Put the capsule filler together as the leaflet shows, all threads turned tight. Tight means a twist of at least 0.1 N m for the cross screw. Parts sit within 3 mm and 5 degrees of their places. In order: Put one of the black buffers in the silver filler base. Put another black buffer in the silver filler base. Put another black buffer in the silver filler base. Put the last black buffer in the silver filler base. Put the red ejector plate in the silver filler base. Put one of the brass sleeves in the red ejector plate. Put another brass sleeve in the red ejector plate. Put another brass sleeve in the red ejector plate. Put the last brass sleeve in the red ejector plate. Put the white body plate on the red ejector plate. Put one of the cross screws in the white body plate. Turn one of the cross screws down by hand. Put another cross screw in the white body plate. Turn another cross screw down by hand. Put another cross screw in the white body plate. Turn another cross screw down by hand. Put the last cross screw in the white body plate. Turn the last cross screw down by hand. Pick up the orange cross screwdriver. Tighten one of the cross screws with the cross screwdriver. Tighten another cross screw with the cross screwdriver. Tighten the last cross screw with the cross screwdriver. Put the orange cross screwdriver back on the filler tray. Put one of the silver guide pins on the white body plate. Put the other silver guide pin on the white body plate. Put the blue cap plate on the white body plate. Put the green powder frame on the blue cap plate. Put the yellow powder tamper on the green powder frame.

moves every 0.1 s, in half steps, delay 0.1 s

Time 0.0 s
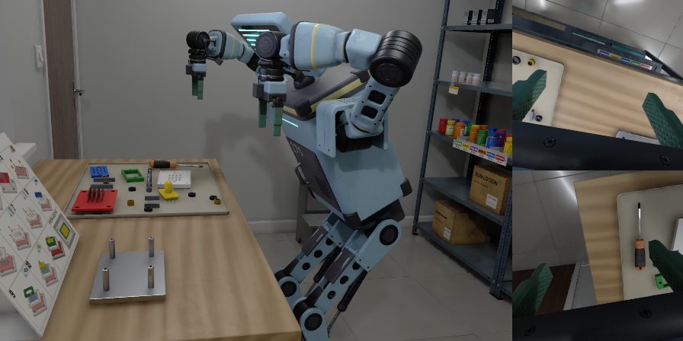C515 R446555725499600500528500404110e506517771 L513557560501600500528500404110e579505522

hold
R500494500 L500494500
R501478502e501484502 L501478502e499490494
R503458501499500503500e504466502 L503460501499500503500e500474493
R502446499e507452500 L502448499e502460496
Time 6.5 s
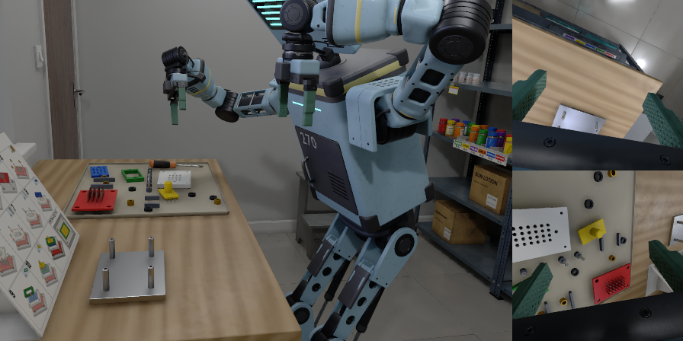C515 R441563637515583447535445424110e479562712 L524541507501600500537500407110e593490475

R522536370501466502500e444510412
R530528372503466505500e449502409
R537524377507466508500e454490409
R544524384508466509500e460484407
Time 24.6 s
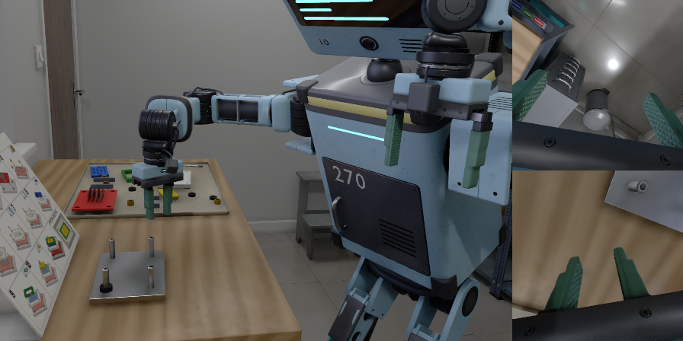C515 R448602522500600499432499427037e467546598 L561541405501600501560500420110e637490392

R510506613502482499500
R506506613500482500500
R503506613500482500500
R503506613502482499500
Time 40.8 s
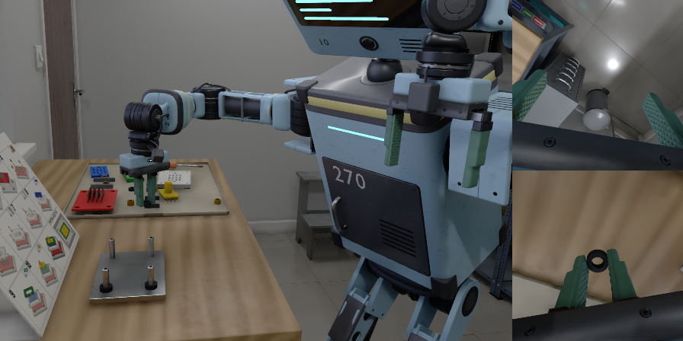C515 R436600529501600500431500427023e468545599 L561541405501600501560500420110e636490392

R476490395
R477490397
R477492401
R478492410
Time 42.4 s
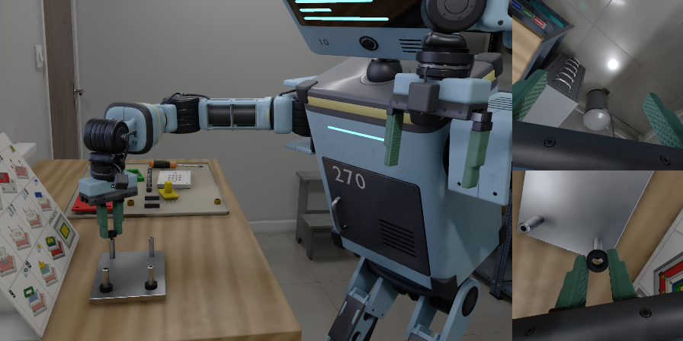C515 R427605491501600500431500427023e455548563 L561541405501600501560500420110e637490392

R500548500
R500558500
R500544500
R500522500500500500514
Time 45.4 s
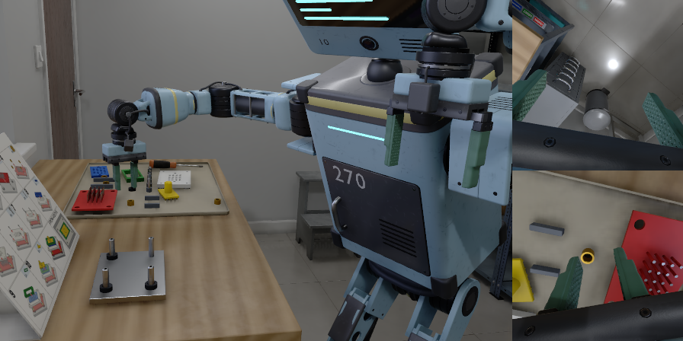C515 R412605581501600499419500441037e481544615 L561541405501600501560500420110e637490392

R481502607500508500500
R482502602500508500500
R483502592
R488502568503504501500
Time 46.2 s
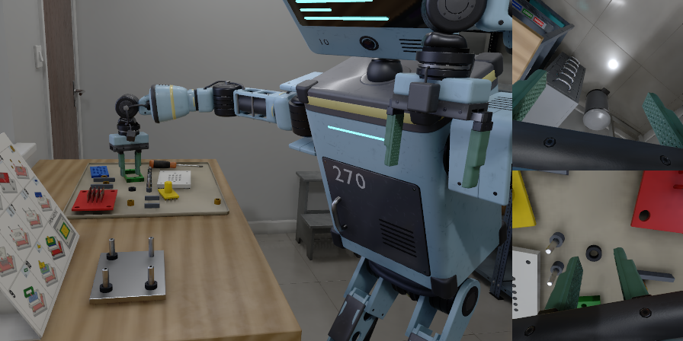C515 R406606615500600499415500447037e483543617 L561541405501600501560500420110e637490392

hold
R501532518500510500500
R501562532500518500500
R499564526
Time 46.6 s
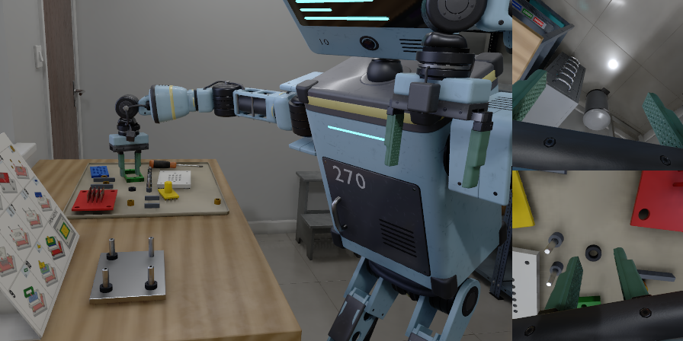C515 R406608616500600499414500450037e482544616 L562541405501600501560500420110e637490392

R500546507501504502500
R500528500
R500516500
hold
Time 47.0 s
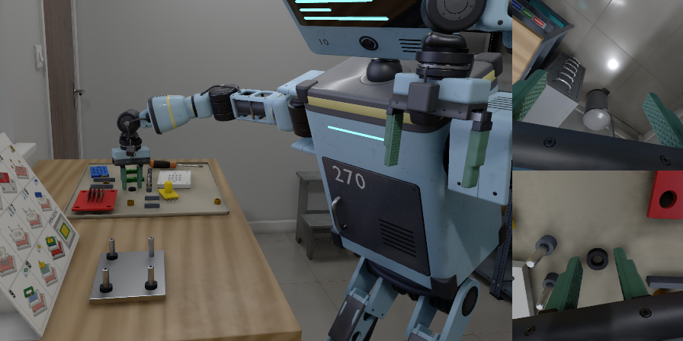C515 R406619619500600500411500455037e481546615 L561541405501600501560500420110e637490392

hold
R500500500500500500481
hold
hold
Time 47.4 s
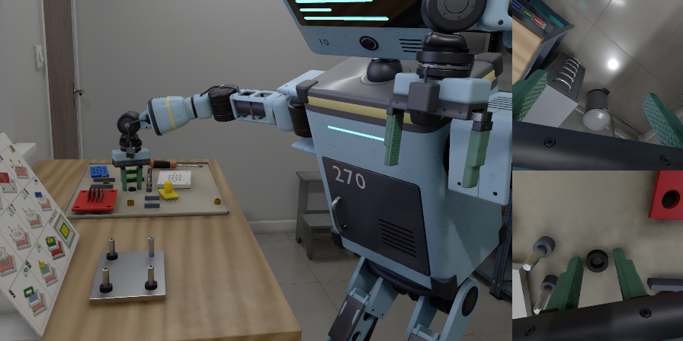C515 R406620619500600500411500455023e481546615 L561541405501600501560500420110e637490392

hold
hold
R500500500500500500492
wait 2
R501484497
R503464493
R509444476
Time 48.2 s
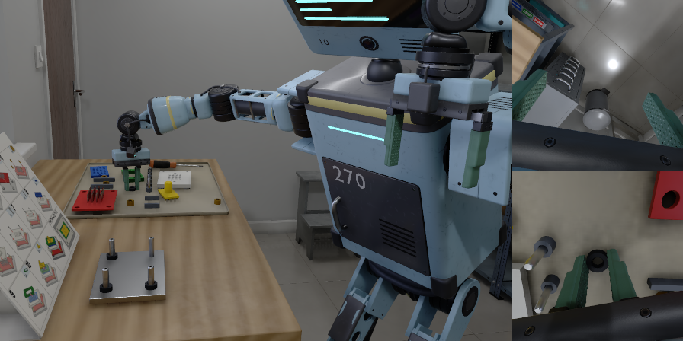C515 R406618619500600500411500455023e482545616 L561541405501600501560500420110e637490392

R515436451
R526450423
R532472403
R536488394
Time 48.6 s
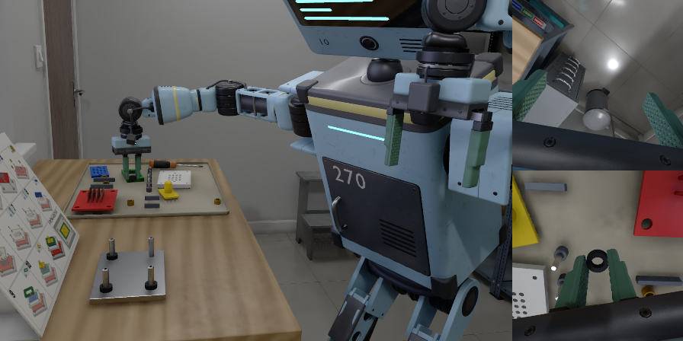C515 R409607609499600500411500455023e486542619 L562541405501600501560500420110e637490392

R536492394
R536492394499500498500
R536490394
R536490394
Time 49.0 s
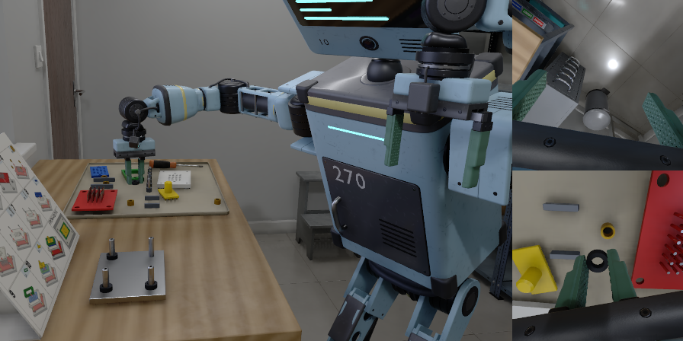C515 R418604583500600500411500455023e485542619 L561541405501600501560500420110e636490392

R536492394
R535492392
R536492394
R536490394
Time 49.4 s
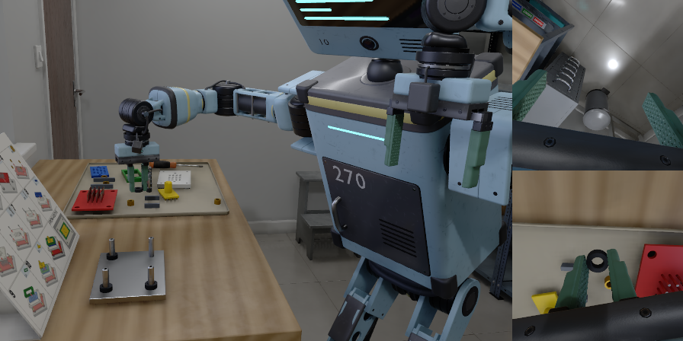C515 R426602560500600500411500455023e479544614 L561541405501600501560500420110e637490392

R536490394e460512457
R535490392e456510447
R536490394e455508441
R536494394
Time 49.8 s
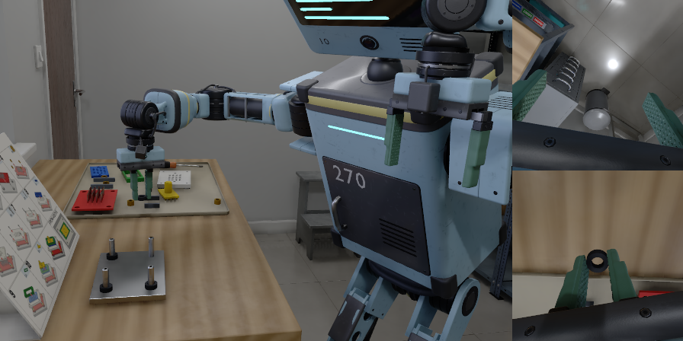C515 R432600540500600500411500455023e473546606 L561541405501600501560500420110e637489392

R536492394
R536490394
R535492397
R534492398
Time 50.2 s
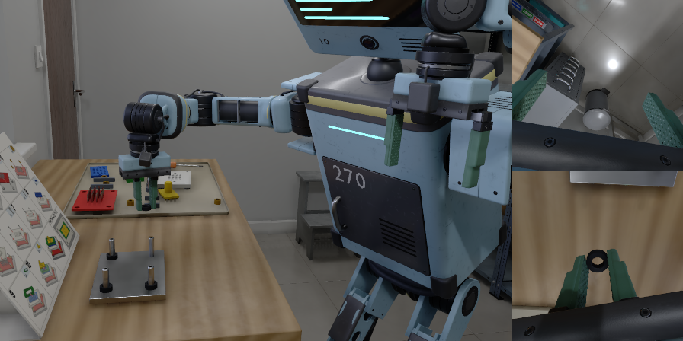C515 R440599517500600500411500455023e463549591 L561541405501600501560500420110e637490392

R530490407e472500419
R523492430
R517496455
R510500478
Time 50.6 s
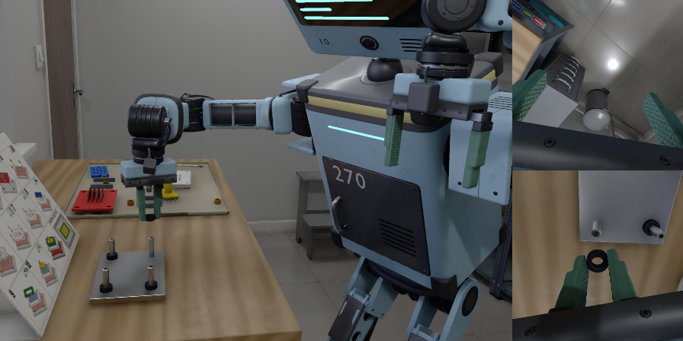C515 R446597498500600500411500455023e457550574 L561541405501600501560500420110e636490392

hold
R500500500
hold
R498504501
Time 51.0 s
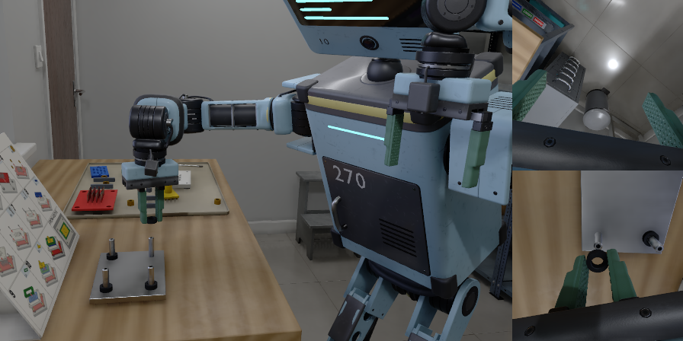C515 R448597495500600500411500455023e456550571 L561541405501600501560500420110e637490392

R498522501
R498542501
R497542499
R500530500
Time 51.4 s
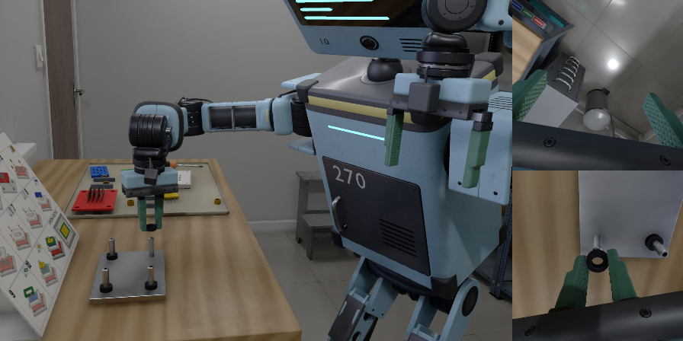C515 R447602495500600500411500455023e457552572 L561541405501600501560500420110e637490392

R502526499
R500532500
R500546500
R500556500
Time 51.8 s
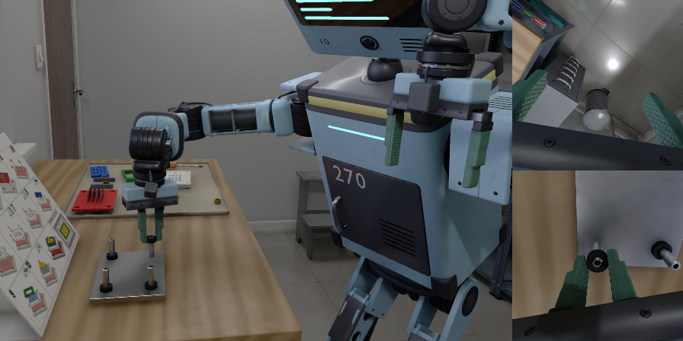C515 R447611495500600500411500455023e457556572 L562541405501600501560500420110e637490392

R500546500
R500524500500500500514
hold
hold
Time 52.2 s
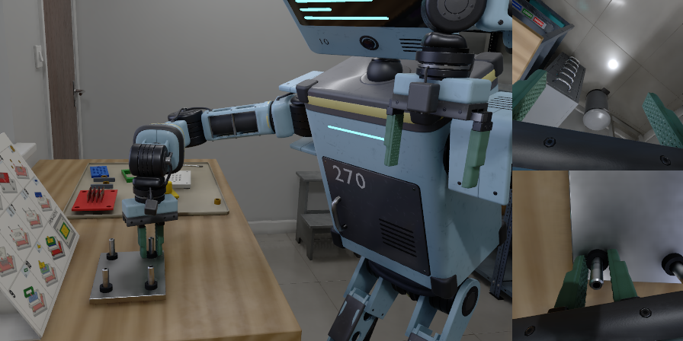C515 R447617495500600500411500455037e458559571 L561541405501600501560500420110e637490392

hold
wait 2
R498484501
R498466504
R488444514500502500500
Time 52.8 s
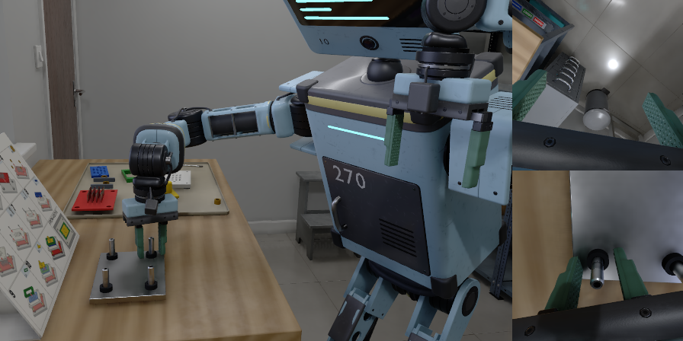C515 R447616495500600500411500455037e458558571 L561541405501600501560500420110e637490392

R476436533500502500504
R459448555500506500500
R446472577500508500506
R438488587500508500500e520480563
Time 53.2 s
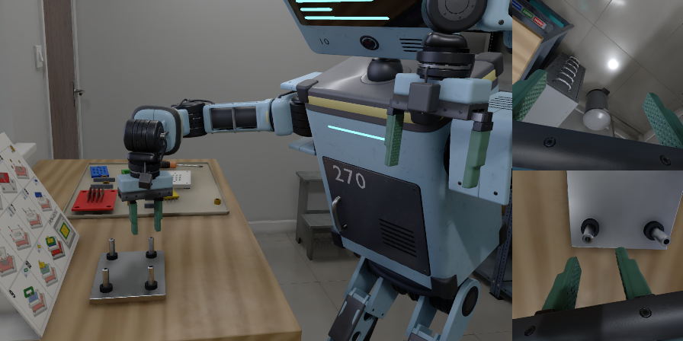C515 R442604502500600500410500457041e458553577 L562541405501600501560500420110e637490392

R438496587500508500500e521482557
R438496587500508500500
R438496587500508500505
R436498588503508501500
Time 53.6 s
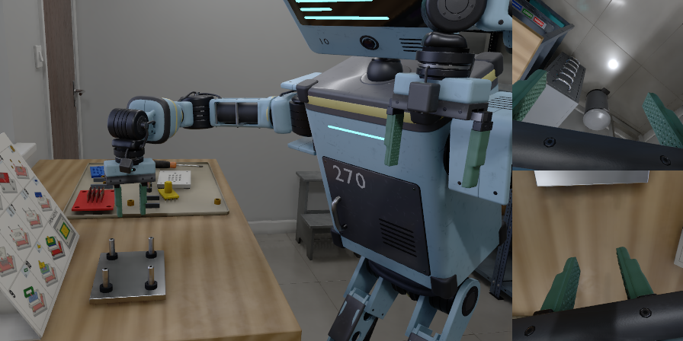C515 R427602523500600499407500463048e464549593 L561541405501600501560500420110e637490392

R436498588503508501500
R436496588500508500500
R436496588500508500505
R438496587500508500500
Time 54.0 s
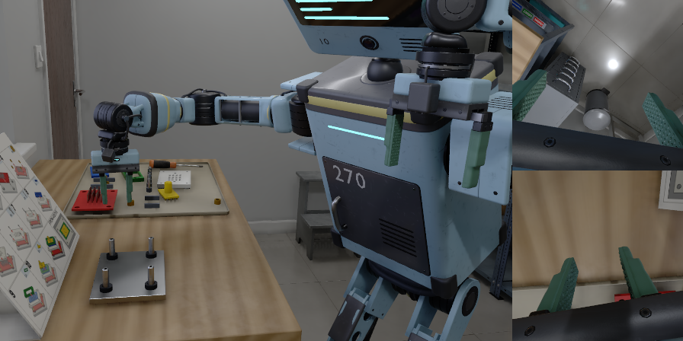C515 R415602540501600500405501468048e467548597 L561541405501600501560500420110e637490392

R438496587501508502500
R438496587501508502500
R437498585501508502504
R439496581501508502500
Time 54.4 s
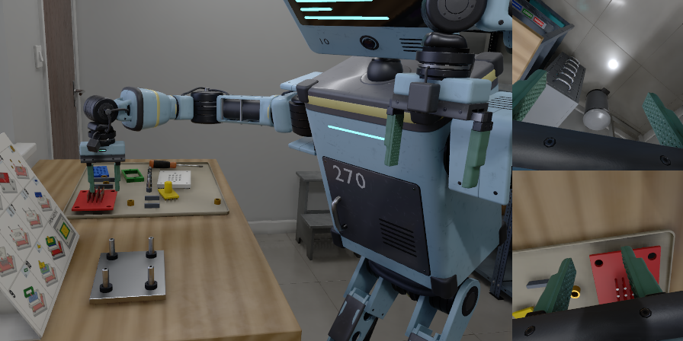C515 R401601561501600500403501474057e467548599 L561541405501600501560500420110e637490392

R446496573501508502500
R459498555500506500500
R472498535
R487498517501502502500
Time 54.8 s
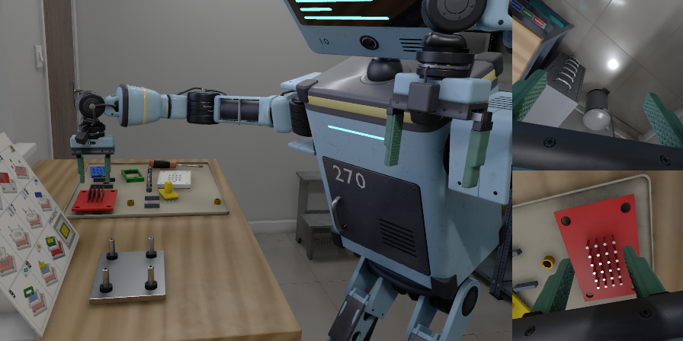C515 R390600575501600499402501479057e465548594 L561541405501600501560500420110e637490392

hold
R500500500
hold
R500506500
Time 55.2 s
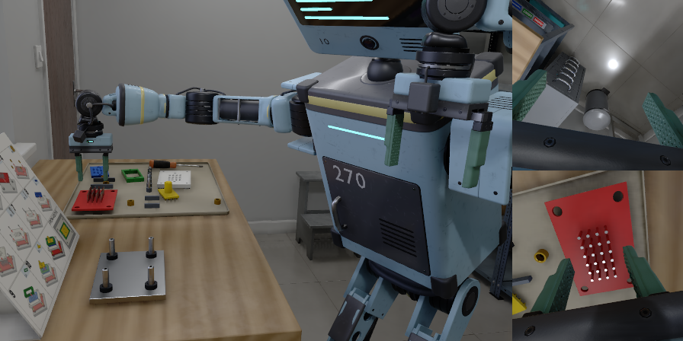C515 R390600577500600500402500480057e465548594 L562541405501600501560500420110e637490392

R501528502e502500503
R503550505
R503558505500502500500
R502554503
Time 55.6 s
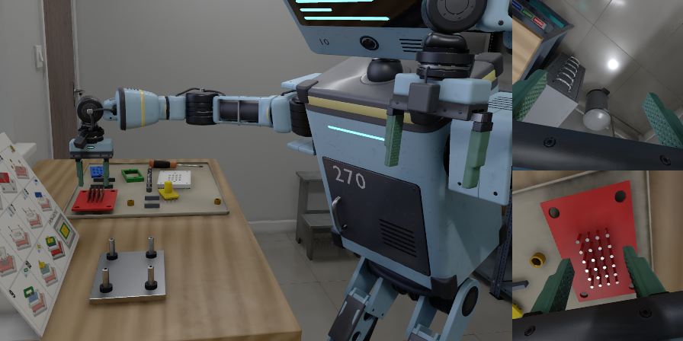C515 R390606577500600500402500480057e465549594 L561541405501600501560500420110e637490392

R501538502
R500520500
R499508498
hold
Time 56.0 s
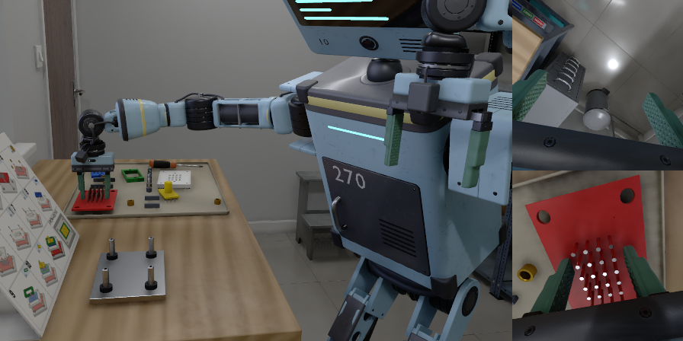C515 R390614578500600500402500481057e465551594 L561541405501600501560500420110e637490392

hold
R501500502500500500473
hold
hold
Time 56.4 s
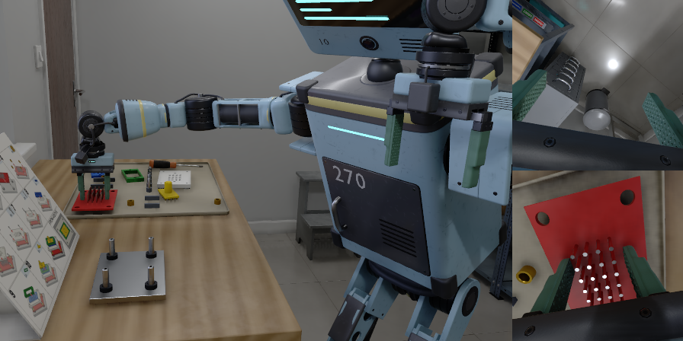C515 R390614578500600500402500481051e465551594 L561541405501600501560500420110e637490392

hold
hold
hold
R499484498
R501464497
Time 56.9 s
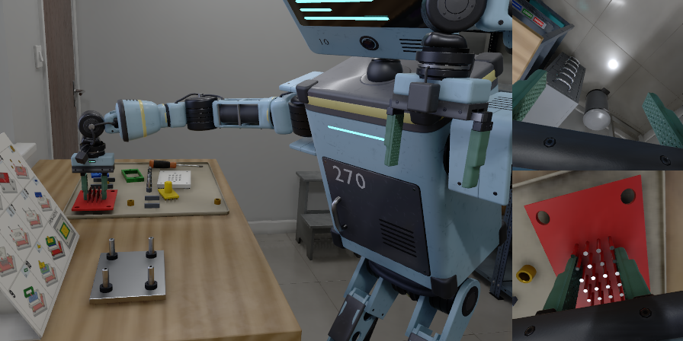C515 R390613578500600500402500481039e465551594 L561541405501600501560500420110e637490392

R505438490
R514422477
R530430454
R545452428
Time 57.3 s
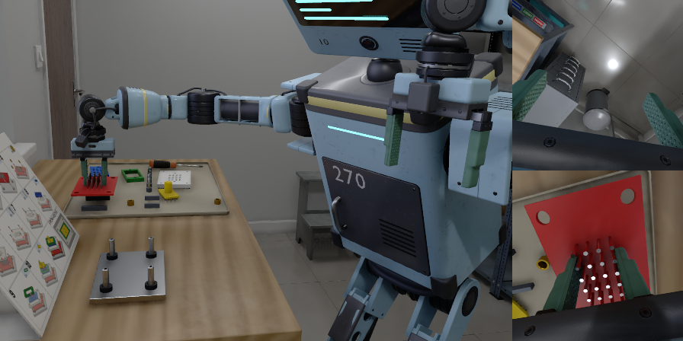C515 R392601574500600500402500481039e466548596 L561541405501600501560500420110e637490392

R553472414
R557482409
R559486408
R559488408
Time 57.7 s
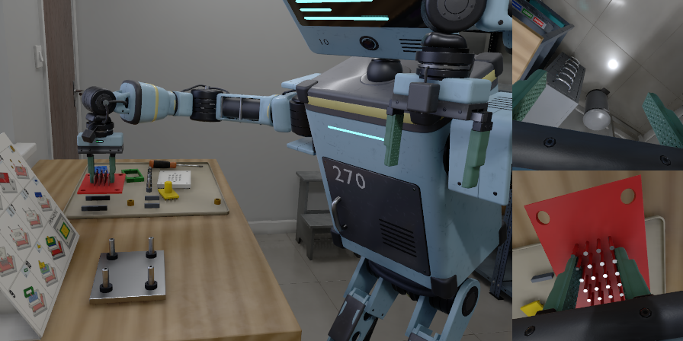C515 R405595553500600500402500481039e467546599 L561541405501600501560500420110e636490392

R559488408
R559488408e485496476
R559488408e481494469
R558486406
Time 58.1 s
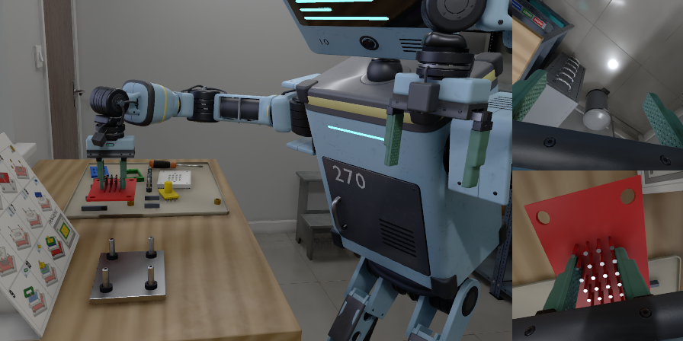C515 R416592536500600500402500481039e466546596 L561541405501600501560500420110e637490392

R557486409
R557486409
R557488409
R559486408
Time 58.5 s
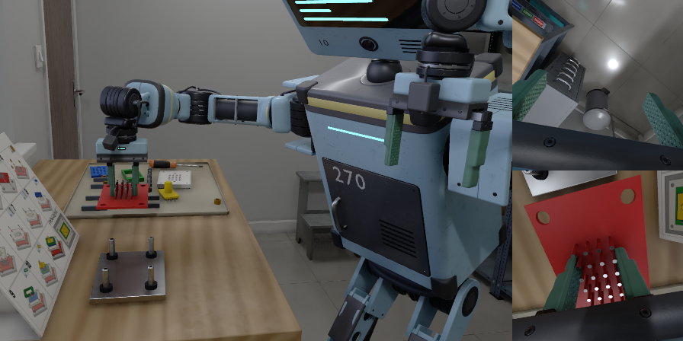C515 R428590516500600500402500481039e461547587 L561541405501600501560500420110e637490392

R559486408
R557486409
R557486409e484494423
R557488409e487490421
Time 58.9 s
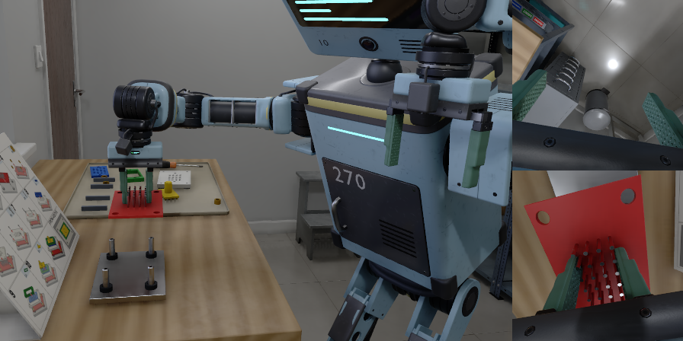C515 R442586494500600500402500481039e455547568 L561541405501600501560500420110e636490392

R557488409
R557488409
R553486414
R549488423
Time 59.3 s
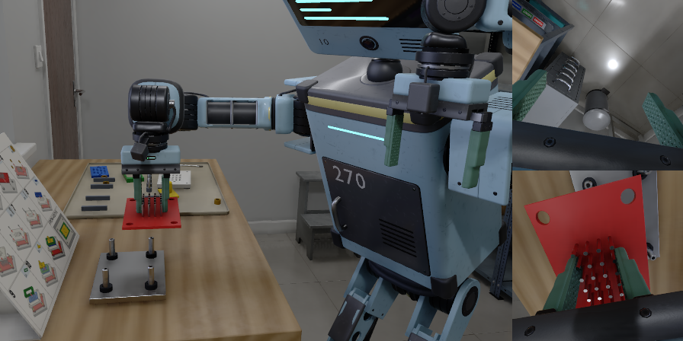C515 R454584474500600500402500481039e454546550 L561541405501600501560500420110e636490392

R537492442
R524494462
R512496481
hold
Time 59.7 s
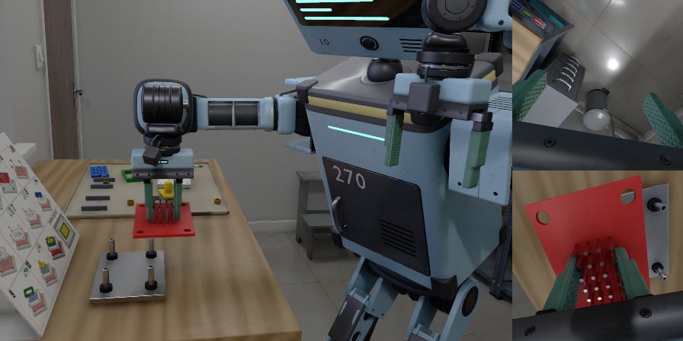C515 R460583465500600500402500481039e455545540 L561541405501600501560500420110e637490392

hold
hold
R485518509
R468534517
R455542525
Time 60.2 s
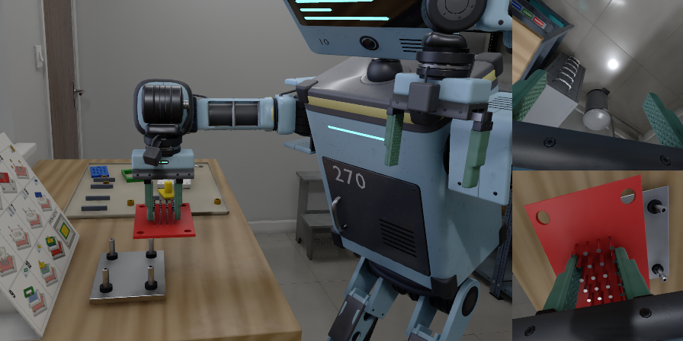C515 R458585466500600500402500481039e455547543 L562541405501600501560500420110e637490392

R448542527
R445542529
R447540528
R453540526
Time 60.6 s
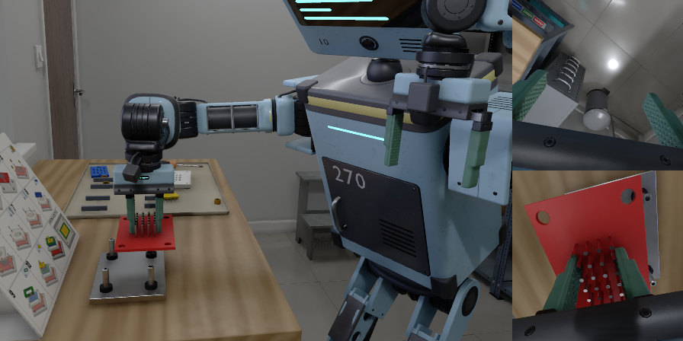C515 R449593471500600500402500481039e455550548 L561541405501600501560500420110e637490392

R463540520500498500500
R479530512
R495516503
R502510499
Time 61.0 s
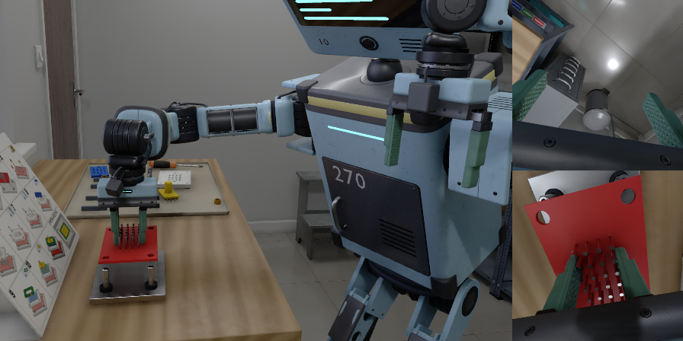C515 R441602476500600500402500480039e455553551 L561541405501600501560500420110e637490392

R502508499
R500512500
R500514500
R500512500
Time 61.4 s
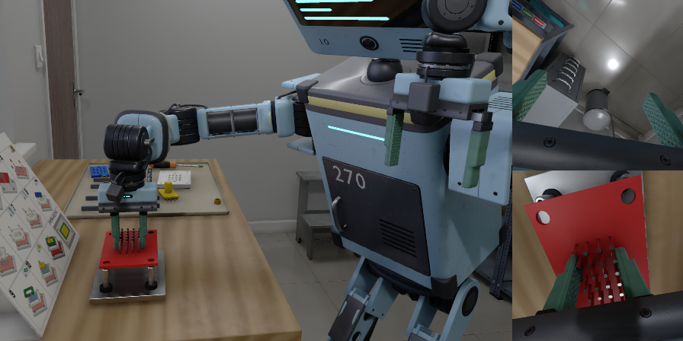C515 R441604476500600500402500480039e455554551 L562541405501600501560500420110e637490392

hold
hold
R500500500
R500484500
R500454500
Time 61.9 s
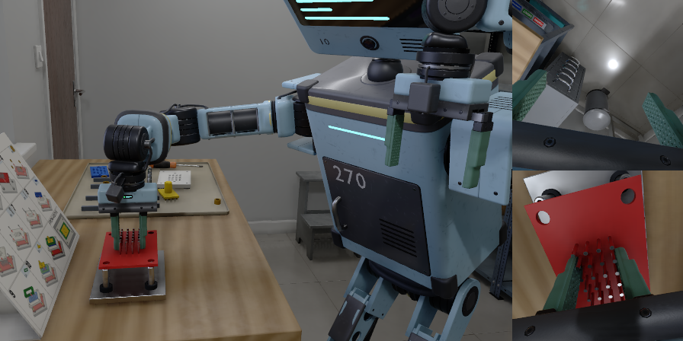C515 R441604476500600500402500480039e455554551 L561541405501600501560500420110e636490392

R500426500
R502412499
R509412495
R537440480e499468479
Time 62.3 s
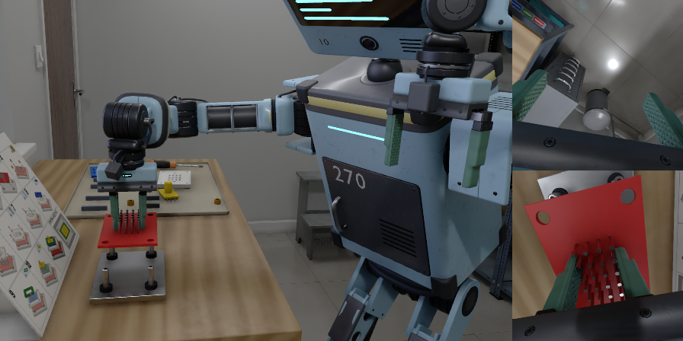C515 R441591476500600500402500480039e454548551 L562541405501600501560500420110e637490392

R565476465e502484468
R576496459e503496463
R570498462
R552500473
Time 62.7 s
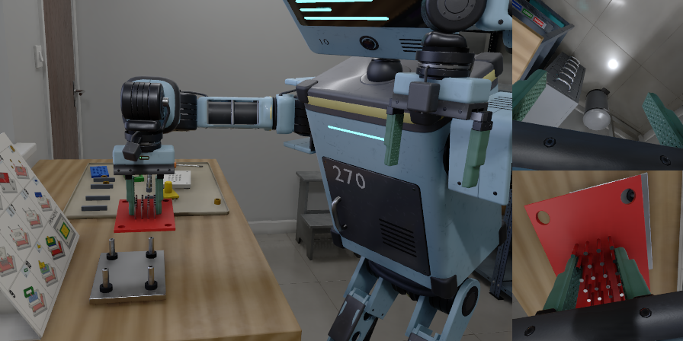C515 R452583469500600500402500480039e455544545 L561541405501600501560500420110e637490392

R534498482
R516500492
hold
hold
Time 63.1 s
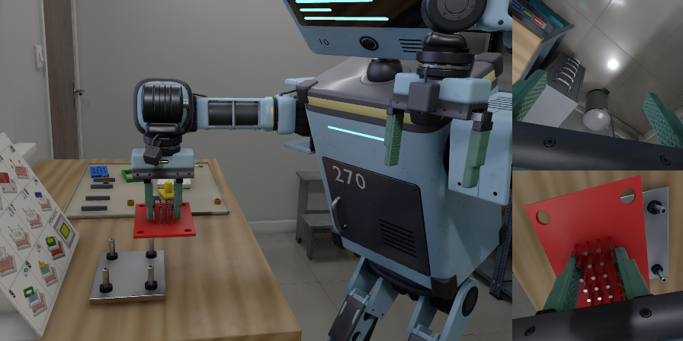C515 R460583465500600500402500480039e455544540 L561541405501600501560500420110e637490392

hold
R484516508
R468534517
R456542524500502500500
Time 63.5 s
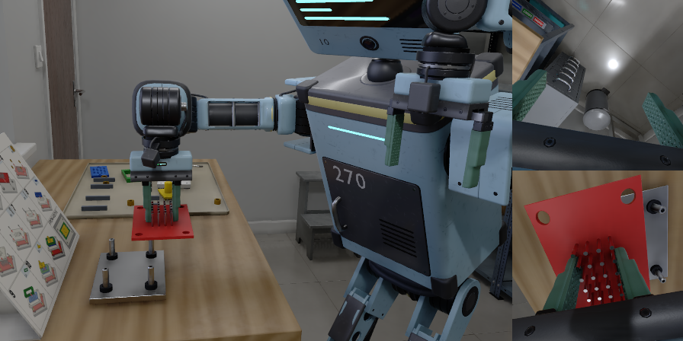C515 R458585466500600500402500480039e455545541 L562541405501600501560500420110e637490392

R448542527
R445542529
R448540529
R453540526
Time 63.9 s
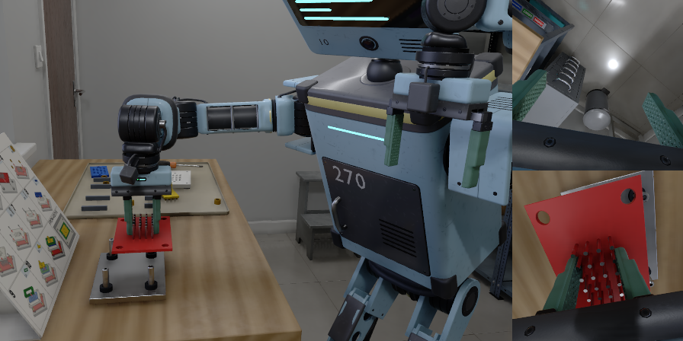C515 R446595473500600500402500481039e455550549 L561541405501600501560500420110e637490392

R463538520
R478530511
R492518502
R500510500
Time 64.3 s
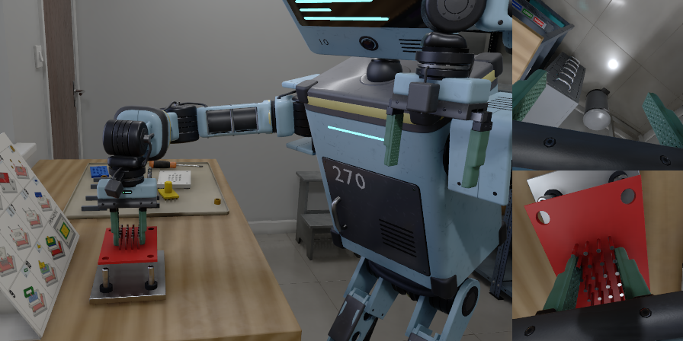C515 R440602476500600500402500481039e455553551 L561541405501600501560500420110e637490392

R502508499
R500512500
R500516500
hold
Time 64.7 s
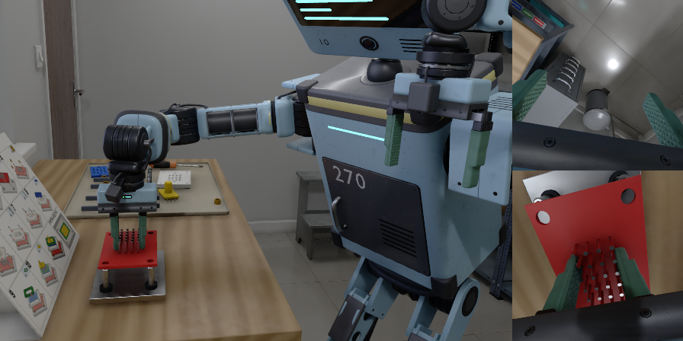C515 R440604475500600500402500481040e455554551 L561541405501600501560500420110e637490392

R501512502
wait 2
R500498500
R500482500
R500454500
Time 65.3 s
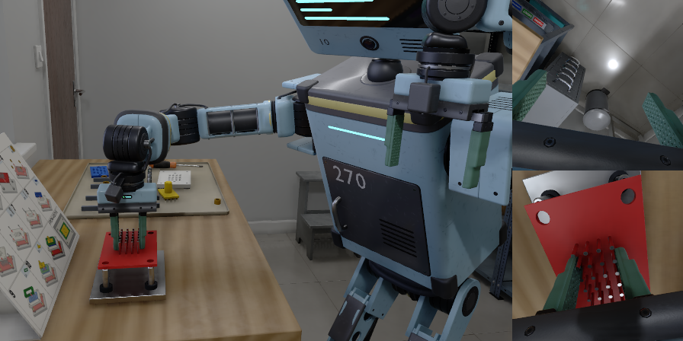C515 R441604475500600500402500481039e455554551 L562541405501600501560500420110e636490392

R502428499
R502412499
R509412495
R537440480
